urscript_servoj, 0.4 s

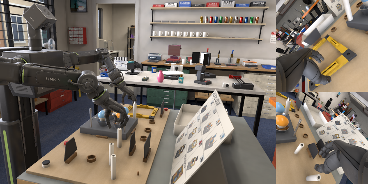R joints 109 56 -114 87 102 -44 -3, 606 -276 150, 0 0 -100, 86 51 0, 30, tips 13 18 104, 20 60 105, 5 60 105, -8 34 56, -18 33 50. L joints 104 65 -122 122 47 -53 74, 498 254 58, 0 0 -100, -100 2 0, 50, tips 12 -8 104, 20 -70 105, 5 -70 105, -8 -34 56, -18 -32 50. Torso joints 735. Base. Camera 859 -964 476, -23 94 -26, 97 25 3
servoj([1.8940, 0.9741, -1.9982, 1.5265, 1.7869, -0.7747, -0.0452]) # right
rq_move(161) # right
set_thumb([0.013, 0.018, 0.104]) # right
set_index([0.020, 0.060, 0.105]) # right
set_middle([0.005, 0.060, 0.105]) # right
set_ring([-0.008, 0.034, 0.056]) # right
set_little([-0.018, 0.033, 0.050]) # right
servoj([1.8171, 1.1343, -2.1354, 2.1230, 0.8151, -0.9336, 1.2851]) # left
rq_move(98) # left
set_thumb([0.012, -0.008, 0.104]) # left
set_index([0.020, -0.070, 0.105]) # left
set_middle([0.005, -0.070, 0.105]) # left
set_ring([-0.008, -0.034, 0.056]) # left
set_little([-0.018, -0.032, 0.050]) # left
set_torso([0.735])
set_base([0.000, 0.000, 0.0000])

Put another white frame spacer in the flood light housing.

servoj([1.8277, 1.0291, -1.9882, 1.4254, 1.8822, -0.7659, -0.2512]) # right
set_thumb([0.013, 0.018, 0.105]) # right
set_middle([0.005, 0.061, 0.105]) # right
set_little([-0.017, 0.033, 0.050]) # right
servoj([1.8187, 1.1346, -2.1352, 2.1230, 0.8175, -0.9346, 1.2832]) # left
set_thumb([0.013, -0.008, 0.105]) # left
set_ring([-0.008, -0.034, 0.055]) # left
set_base([0.000, 0.000, 0.0001])
